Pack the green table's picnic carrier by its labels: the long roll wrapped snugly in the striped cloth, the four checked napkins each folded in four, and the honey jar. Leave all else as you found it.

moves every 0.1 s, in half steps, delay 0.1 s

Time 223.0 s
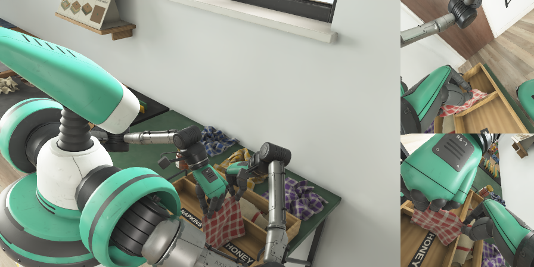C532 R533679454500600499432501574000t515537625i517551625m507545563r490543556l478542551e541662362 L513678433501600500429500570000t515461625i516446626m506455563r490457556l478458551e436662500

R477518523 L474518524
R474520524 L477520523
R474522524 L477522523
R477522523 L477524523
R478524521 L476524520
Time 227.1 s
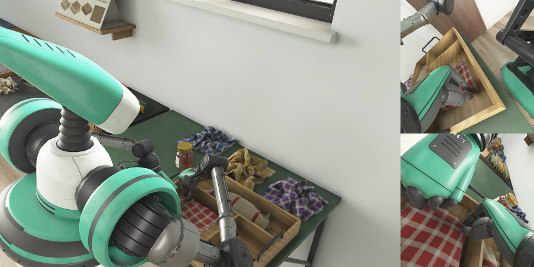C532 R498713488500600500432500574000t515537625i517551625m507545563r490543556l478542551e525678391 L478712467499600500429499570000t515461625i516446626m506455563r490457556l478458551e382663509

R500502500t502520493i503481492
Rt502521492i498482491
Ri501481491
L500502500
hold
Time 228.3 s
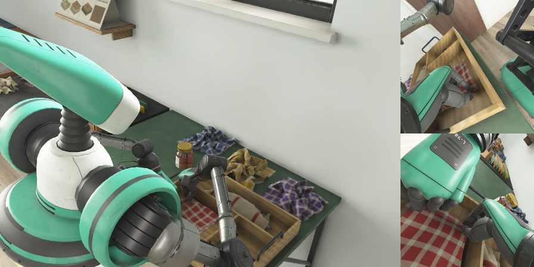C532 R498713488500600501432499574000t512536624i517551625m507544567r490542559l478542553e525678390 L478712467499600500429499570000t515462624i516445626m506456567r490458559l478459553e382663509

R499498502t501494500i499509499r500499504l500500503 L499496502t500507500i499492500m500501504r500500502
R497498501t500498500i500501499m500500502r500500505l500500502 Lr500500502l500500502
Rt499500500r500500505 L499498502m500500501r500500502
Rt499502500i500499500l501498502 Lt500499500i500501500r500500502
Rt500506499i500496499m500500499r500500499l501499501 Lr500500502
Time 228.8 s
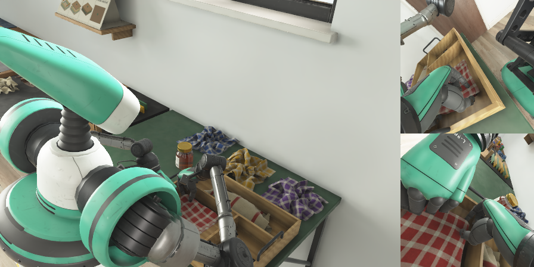C532 R497712488500600500433500574011t515529624i515566625m507544574r490540567l478540558e525678391 L477712467501600500429500570011t515472624i515435625m506456574r490459564l478461560e381662509

Rm500500497r500500497l501500498
hold
Rt500496501i500501501m500500502r499500500l500500501
R500496500m500500502r500500502l500500502 L500498500
R498486499 L498488499
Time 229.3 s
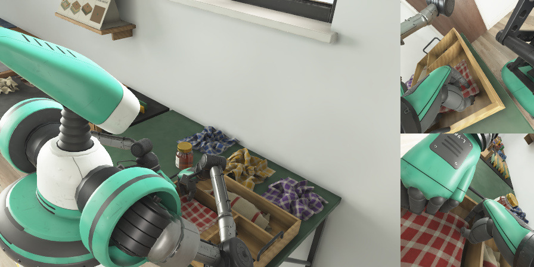C532 R497712488500600500433500574006t515532624i515564625m507544573r490540565l479540558e525678391 L477712467500600500429500570010t515471624i515435625m506456574r490459566l478461560e381662509

R498472499m500500501l500499501 L497474501
R499456497l500499501 L499460502
R501444498 L499448502
R505440496499504502500r500500499 L497442505499498502500
R508440496499508502500 L494440513499494502500
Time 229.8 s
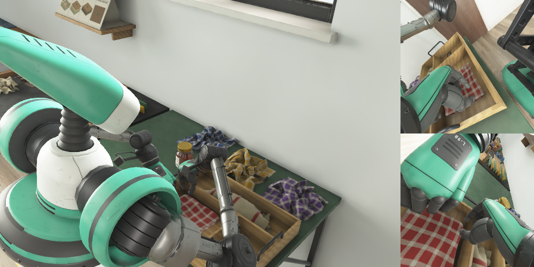C532 R497702488500600500433500575010t515529625i515565626m507543574r490540567l479539560e527676392 L477702468501600500429500570010t515471624i515435625m506456574r490459566l478461560e381660511

R513444495500510500500 L488444521502490501500
R516446494500512500500 L485448526502490501500
R520450492500512500500 L483452532500490500500
R523454491500512500500e518478495 L481454535500490500500
R526456491500510500500 L481456538500490500500
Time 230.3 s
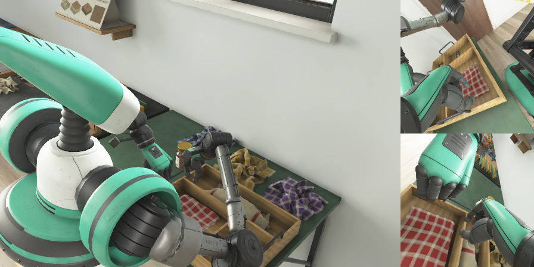C532 R502688486500600500441500581010t515529625i515565626m507543574r490540566l479539560e530672392 L473688474500600500423500564010t515471624i515435625m506456574r490459566l478461560e377652513

R527460492500510500500 L481460543500492500500
R530466491500512500500 L480466547499492502500
R533470491500512500500 L481470550499490502500
R534478489500512500500 L483478554500488500500
R534482492500514500500 L486484556500486500500
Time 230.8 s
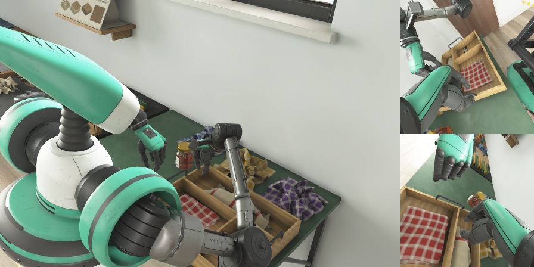C532 R510679484500600500450500586010t515529625i515565626m507543574r490540566l479539560e534667390 L468679486500600500418500557010t515471624i515435625m506456574r490459566l478461560e368643512

R534486492500514500500 L489486558500486500500
R536488493500512500500 L491488559500488500500
R535490495500512500500 L493490560502488501500
R535492495500512500500 L494492562502488501500
R535492495498510499500 L496492563500490500500
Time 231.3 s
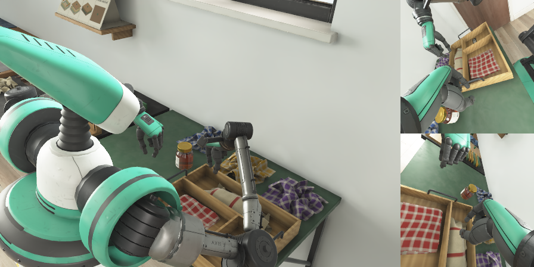C532 R519676482500600500460500592010t515529625i515565626m507543574r490540566l479539560e537666387 L466676502500600500411500546010t515471624i515435625m506456574r490459566l478461560e363638510

R537492496500510500500 L496494560500490500500
R536494498500510500500 L497494561500490500500
R534498496500510500500 L497496561500490500500
R535496495500508500500 L498496559502492501500
R535496495500508500500 L498496559502492501500
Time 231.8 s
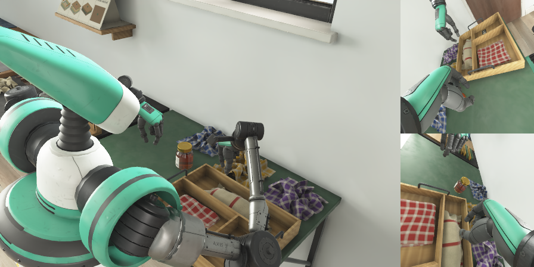C532 R528674481500600500469500595010t515529625i515565626m507543574r490540566l479539560e538664385 L465674519500600499408500538010t515471624i515435625m506456574r490459566l478461560e363638510

R528498498500506500500 L499498548501494498500
R518500498500504500500 L498500535501494498500
R508498498 L499500519
hold
hold
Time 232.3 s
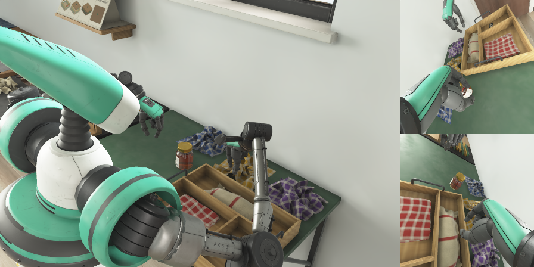C532 R534674481499600500473500596010t515529625i515565626m507543574r490540566l479539560e539663384 L465674528500600500406500534010t515471624i515435625m506456574r490459566l478461560e365639511

R500500500
Rt500498500i500502500 L501498498t500504500i500496500
R505500506t500492500i500508500 L512498501t500508500i500492500e513502506
R510500514 L528500502500502500500e528510512
R516502523 L545502502
R520502531 L558502503500502500500
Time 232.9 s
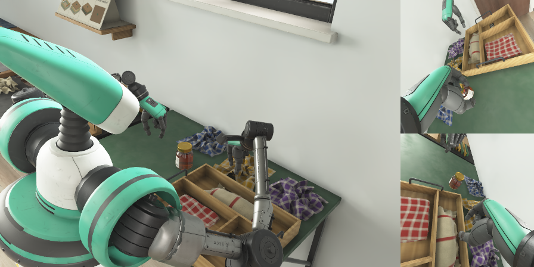C532 R535674482499600500473500596019t515523625i516570626m507544574r490540566l479539560e539663385 L467674528500600500406500534019t515477624i515429625m506456574r490459566l478461560e368640513

R522504532 L564502502500502500500
R522502532501498498500 L564500502500504500500
R523504530 L564500502
R520504531 L564502502500502500500
R520506531 L563502504500502500500
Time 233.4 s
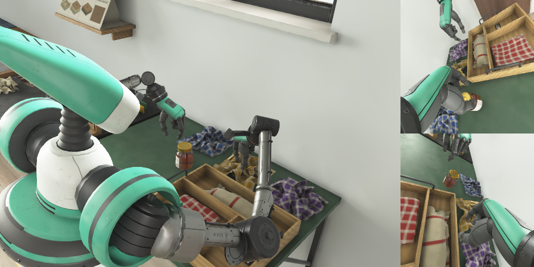C532 R541675491500600500472500596022t515521625i515572626m507544574r490540566l479539560e538660392 L485674529500600500407500537022t515479624i515428625m506456574r490459566l478461560e385647517

R520506531501498498500 L563504504
R520506531 L564504505501502498500
R521506529502498497500 L563504504504504498500
R519508530501496496500 L563506504
R519510530501496496500 L563508504504502498500
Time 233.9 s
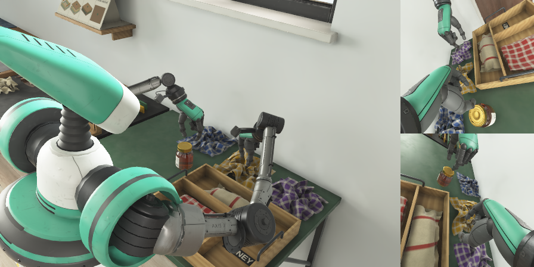C532 R546677499501600500470500596022t515521625i515572626m507544574r490540566l479539560e537657400 L500676530499600500408500539022t515479624i515428625m506456574r490459566l478461560e403649517

R517510528503496495500 L562512506504502498500
R517512528503496495500 L562514506504502498500
R518514527502494494500 L560516507504502498500
R515514527 L557516505504502498500
R513512521502496497500 L547514505504502498500
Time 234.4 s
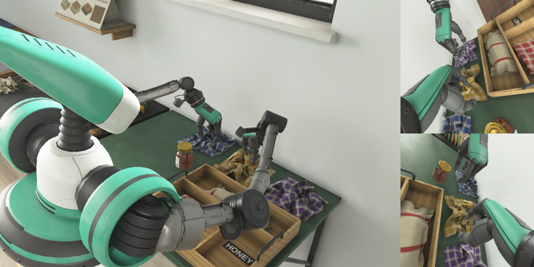C532 R552681507505600502466500594022t515521625i515572626m507544574r490540566l479539560e534653408 L519679532501600503409499541022t515479624i515427625m506456574r490459566l478461560e419648515

R509508516502496497500 L534512504
L516506501
L504500501
L500498500501500498500
R501500498
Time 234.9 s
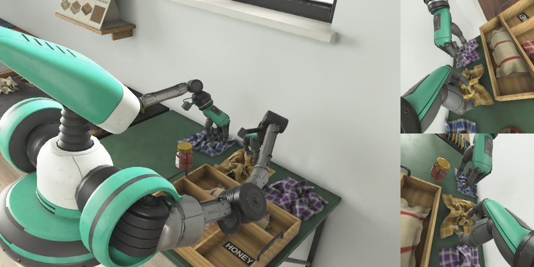C532 R553682510507600503464500593022t515521625i515572626m507544574r490540566l479539560e532651411 L525681533501600504409499542022t515479624i515427625m506456574r490459566l478461560e427647512

R501502498 L500502500
R500514500e499518502 L500512500e502518501
R499530502e498544506 L500530500e506550499
R499550502499500502500e499566509 L500548500499500502500e508574498
R502556501e502572508 L502558501e508582498
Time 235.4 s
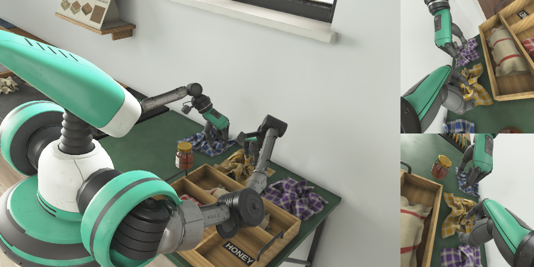C532 R553686510507600503464500593022t515521625i515572626m507544574r490540566l479539560e532655412 L525684532502600504409500542022t515479624i515427625m506456574r490459566l478461560e428651512

R502554501e504570505 L502554501e507578500
R500544500e507564505 L500544500e505570503
R498534499e508560506 L498534499e505564506
R498532499e508560506 L498532499e505564506
R498526499e510560507 L498528499e507564507
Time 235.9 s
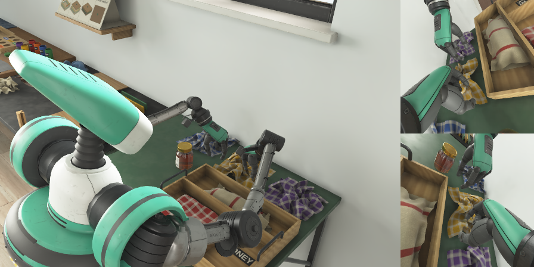C532 R553700510506600502464500593022t515521625i515572626m507544574r490540566l479539560e533673413 L525699533501600504409500542022t515479624i515427625m506456574r490459566l478461560e429671512

Re510548507 Le507552507
R500498500501500498500 L498496499501500498500
hold
hold
L499504497
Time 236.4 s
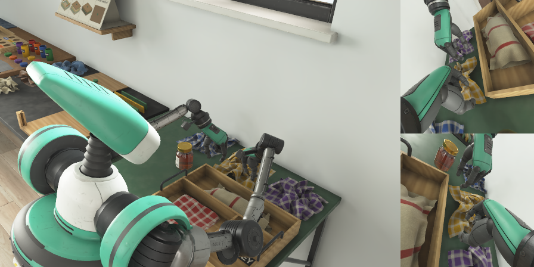C532 R553702510507600503464499593022t515521625i515572626m507544574r490540566l479539560e535683414 L525701533502600505409500542022t515479624i515427625m506456574r490459566l478461560e430681514

R500504500
hold
Re518484488
Re532470478
Re536464476
